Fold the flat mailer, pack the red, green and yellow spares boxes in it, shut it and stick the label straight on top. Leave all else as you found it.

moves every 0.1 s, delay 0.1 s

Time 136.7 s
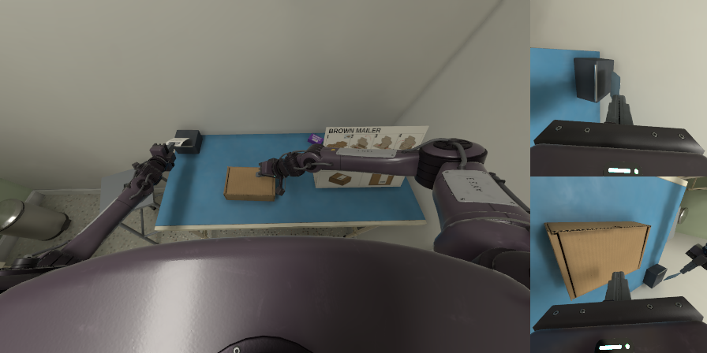C561 R494665342440576523420441486000e594574297 L397658378501535594500406535000e393599244

R514500514488501494500 L546482486488500500500
R515501514487501494500 L545479489489500500500
R514501514487501494500 L545480488490500500500
R513500513489500495500 L545484486491500500500
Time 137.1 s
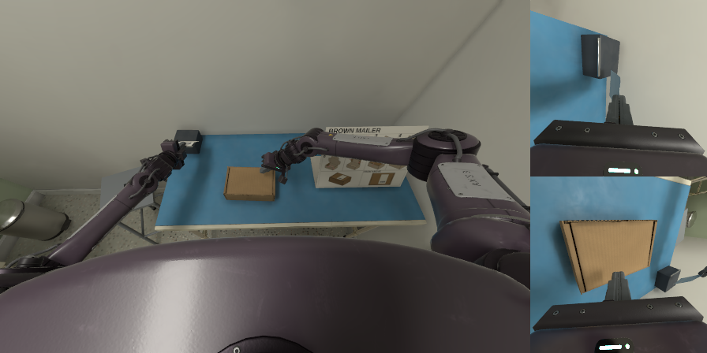C561 R499666349447584509415447498000e588571302 L417650373501551586500414551000e391597242

R508499507493500497500 L546490482492501500500
L547496479494501499500
L547502475496500499500
L546505474497500500500
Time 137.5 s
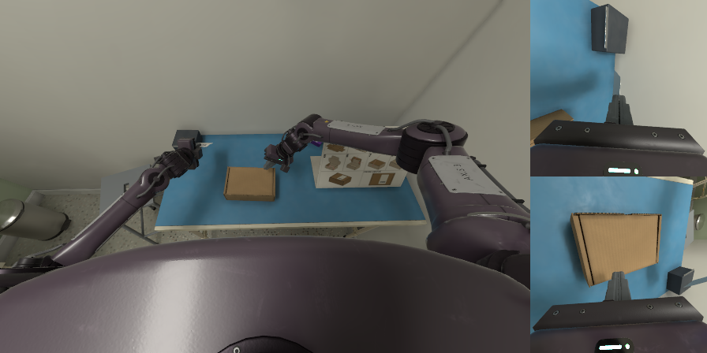C561 R502666351450587501414450503000e585570303 L437647365502560580500420560000e394600241

L545508474
L543509475501501500500
L542510475503501500500
L542510475505500500500
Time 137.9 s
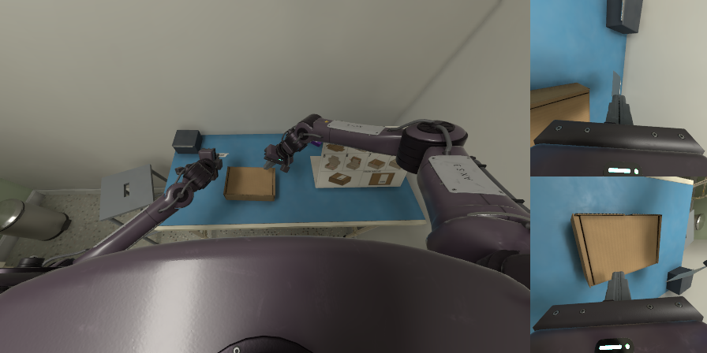C561 R502666351450587502414450503000e584570303 L456651354503561579501421561000e399605241

L543508474508500500500
L542508474511500500500
L540507476513500501500
L538507478514500501500
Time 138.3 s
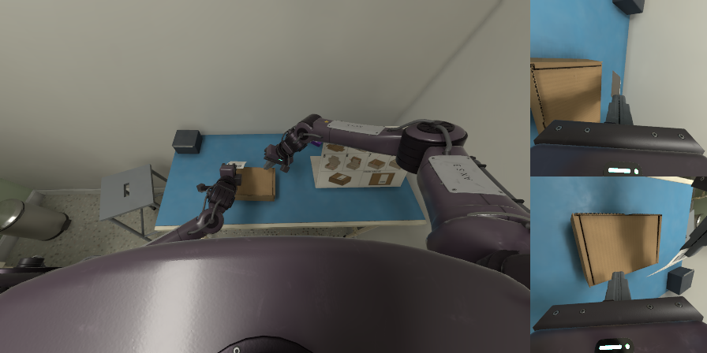C561 R502666351450587502414450503000e584570303 L474655343503550587501413550000e410612240

L533508481513500500500
L525509485510500500500
L514506492505500500500
hold
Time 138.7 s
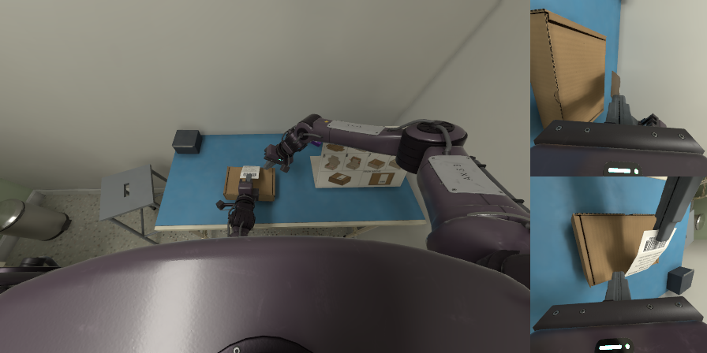C561 R501666352450586502414450503000e584570304 L487659336503535594502406535000e421617238

L499500499
L499500499500500500500
hold
hold
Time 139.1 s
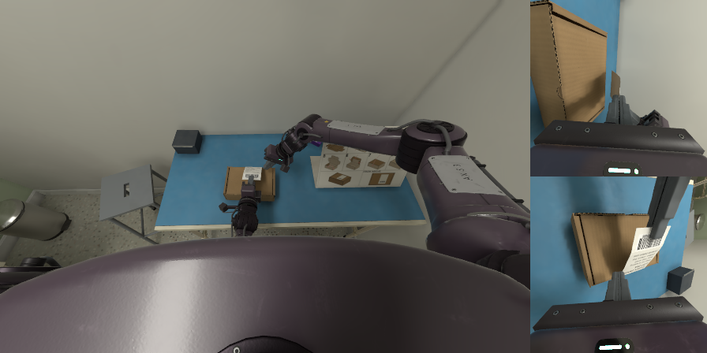C561 R502666351450587502414450503000e584570304 L487659336503534594502406534000e421617238

L499500499
R500499498 L499501500
hold
hold
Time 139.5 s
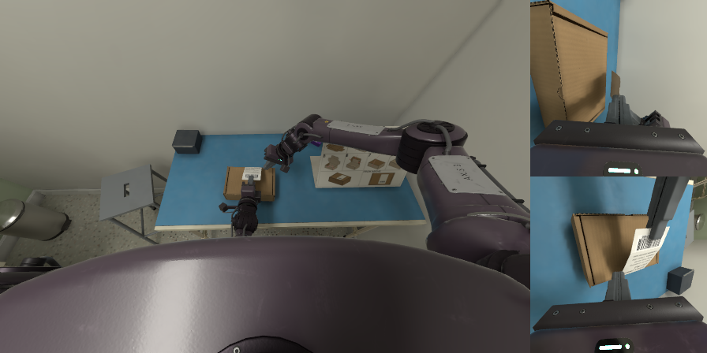C561 R502666351450586502414450503000e584570304 L487660336503534594501406534000e421617238

hold
L499506496502500500500
L498512494503500499500
L499514495
L499512497501501500500
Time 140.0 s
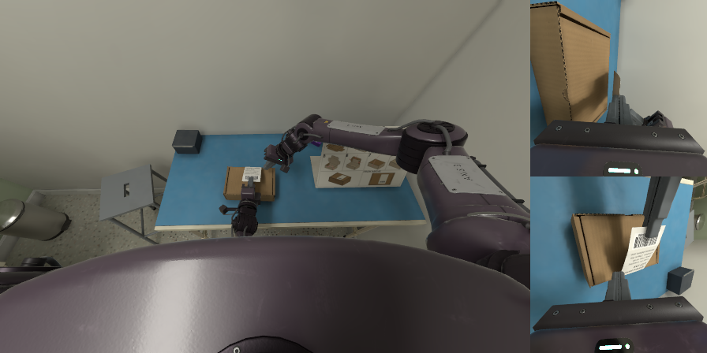C561 R502666351450586502414450503000e584570304 L487663335503532595501405532000e422617237

L499512496502501500500
R497501499 L499513494504500500500
R482507501501501500500 L500512493505500500500
R467513503502501500500e468510507 L500512494506500500500
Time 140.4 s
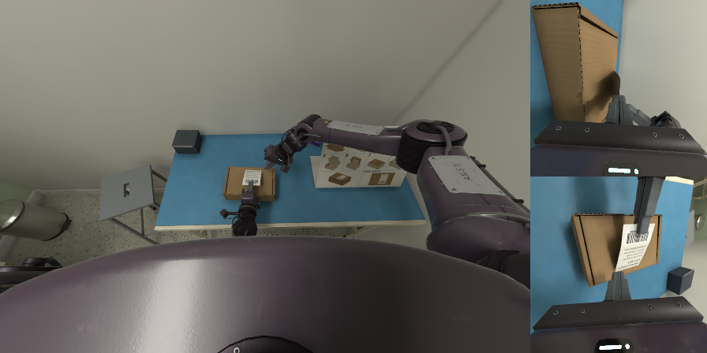C561 R500667352450587502414450503000e581571304 L486669333504528596501404528000e424618236

R465519503e462512506 L499512495506500500500
R472522502 L499510496505500500500
R481520500 L500506498
R490515500501501500500
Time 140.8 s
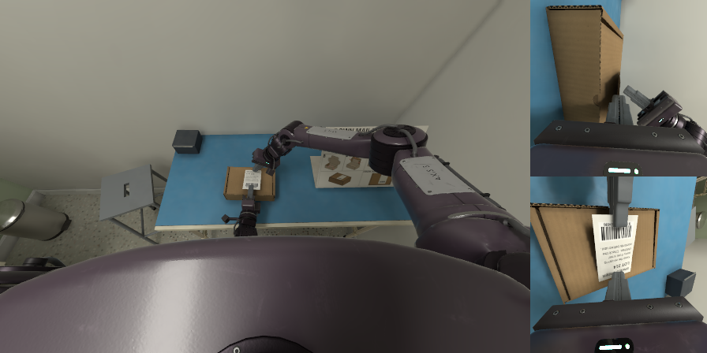C561 R487676353450587503414450502000e568577305 L487674332504520598501402520000e429619236

R496508499
L501499498500500500513
hold
hold
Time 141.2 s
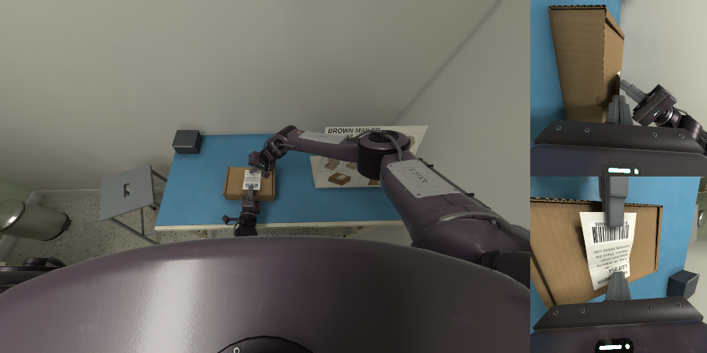C561 R485678354450586504414450503000e565578305 L486674332504520598501402520000e429619236

hold
hold
hold
hold
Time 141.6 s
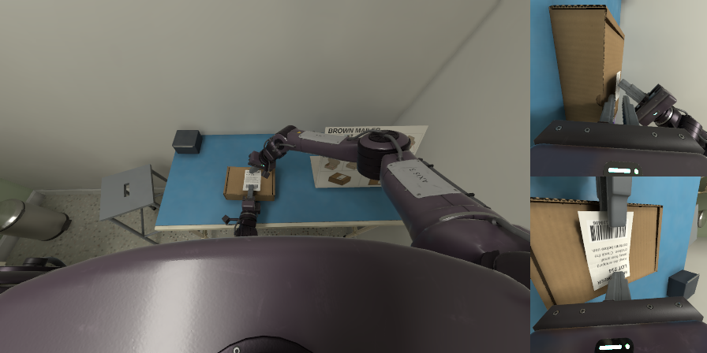C561 R485678354450586504414450503000e565578306 L487674332504520598501402520013e429619236

hold
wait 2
L499500500
L498500501
hold
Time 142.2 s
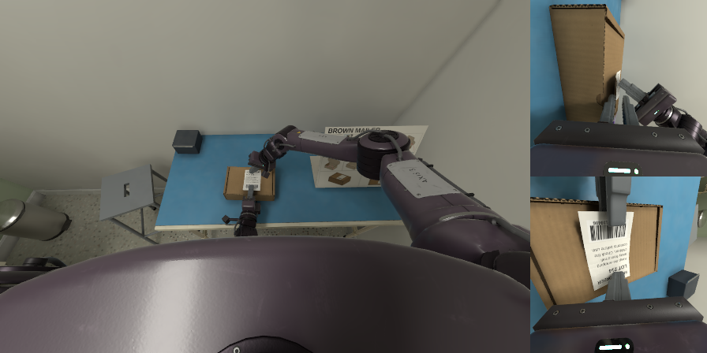C561 R485678354450586504414450503000e565578306 L486674332504520598501402520013e429619236

hold
hold
L500498490
L498497479
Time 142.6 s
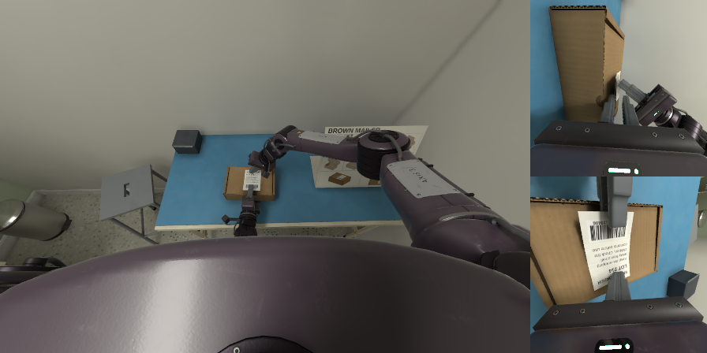C561 R485678354450586504414450503000e565578305 L486674331504520598501402520013e428619235

L493499472
R500502498 L487503472500500499495
R502498497 L480513485499500500500
R505493495 L477521500498500500500
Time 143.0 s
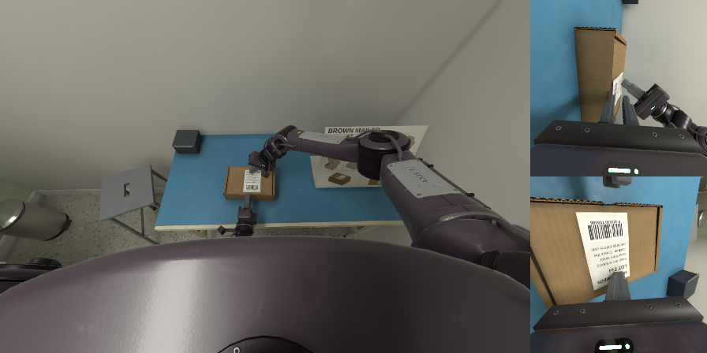C561 R485678353450586504414450503000e566578306 L481676321504522598501402522013e424618230

R504494489 L481518510498500500500
R501498485 L489512511498500500497
R497505487 L496506506
R495507494 L499502501
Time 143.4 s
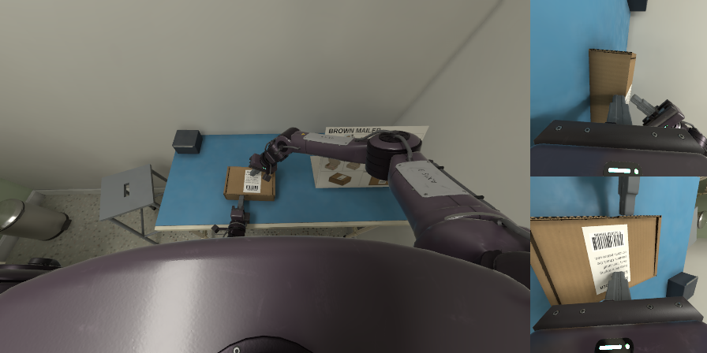C561 R486677349450586504414450503000e570578304 L475682324504524597501403524000e423618231

R496505498
hold
R501498498
R504493495
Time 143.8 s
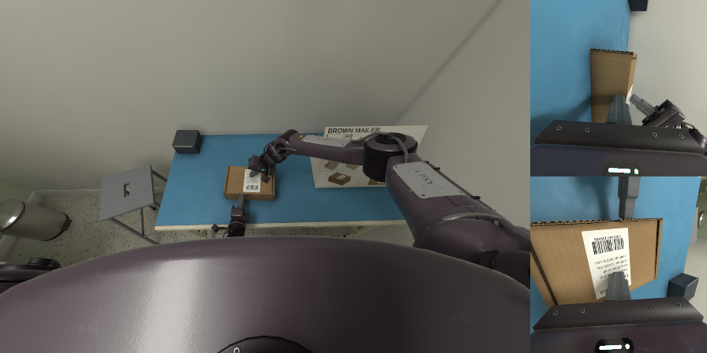C561 R485678348450586504414450503000e570579305 L475682325504524597501403524000e423618232

R503494489e509495501
R500499484
R497505488
R496508495
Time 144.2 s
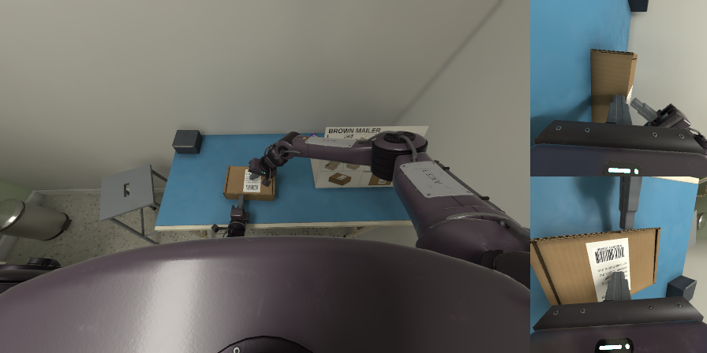C561 R485677344450586504414450503000e573578304 L475683325504524597501403524000e423618231

R496505498
R498503497
R498503490
R497503482
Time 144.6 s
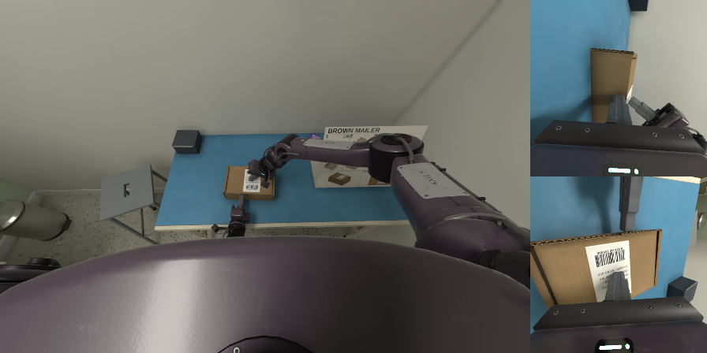C561 R485678343450586505414450503000e573579303 L475683325504524597501403524000e423618232

R497504474
R498504473
R498504472
R499503476e504502498
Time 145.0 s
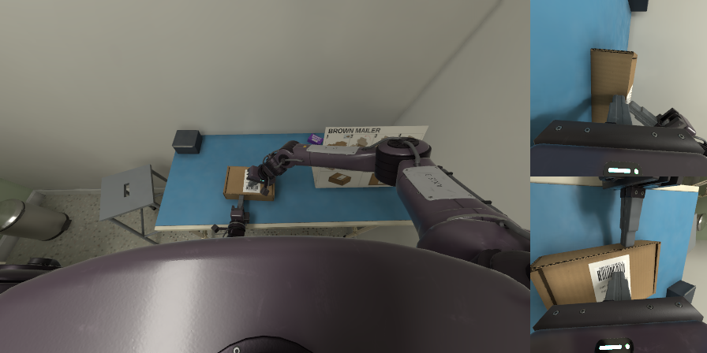C561 R484678335450586506414450503000e577580302 L475683325504524597501403524000e423618231

R502497482
R506491491
R511481499
R513477500
